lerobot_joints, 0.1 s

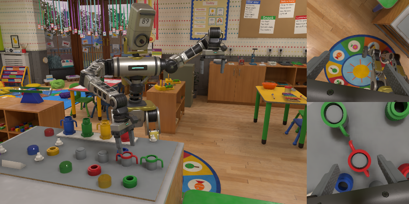R joints 87 16 -103 48 -79 69 -18, 616 -130 92, 11 13 -99, 74 -67 0, 78. L joints -1 119 21 105 123 -100 23, 337 386 370, 0 0 -100, 0 -100 0, 110. Torso joints 418. Base. Camera 1593 -222 571, -94 20 -27, 21 98 0
{"right_j1.pos": 87.5, "right_j2.pos": 16.2, "right_j3.pos": -103.3, "right_j4.pos": 47.9, "right_j5.pos": -79.2, "right_j6.pos": 68.7, "right_j7.pos": -17.6, "right_grip.pos": 71, "left_j1.pos": -0.7, "left_j2.pos": 118.6, "left_j3.pos": 20.5, "left_j4.pos": 104.6, "left_j5.pos": 123.0, "left_j6.pos": -99.6, "left_j7.pos": 22.9, "left_grip.pos": 100, "t1.pos": 418.2, "forward.pos": 0.0, "left.pos": 0.0, "turn_left.pos": 0.0}

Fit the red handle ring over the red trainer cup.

{"right_j1.pos": 87.5, "right_j2.pos": 16.3, "right_j3.pos": -103.3, "right_j4.pos": 48.0, "right_j5.pos": -79.5, "right_j6.pos": 68.3, "right_j7.pos": -17.6, "right_grip.pos": 71, "left_j1.pos": -0.8, "left_j2.pos": 118.6, "left_j3.pos": 20.5, "left_j4.pos": 104.5, "left_j5.pos": 123.0, "left_j6.pos": -99.6, "left_j7.pos": 22.8, "left_grip.pos": 100, "t1.pos": 418.2, "forward.pos": 0.0, "left.pos": 0.0, "turn_left.pos": 0.0}
